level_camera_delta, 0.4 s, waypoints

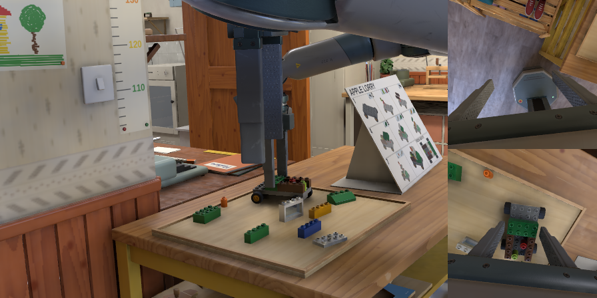R 112 347 1314, 0 100 0, 44 0 90, 77. L 41 122 638, 0 100 0, 24 0 97, 128. Base. Camera 1212, -1 20 98, 100 5 0

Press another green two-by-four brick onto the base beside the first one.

R474431481500503500500 L500500500500500500500 B500500500
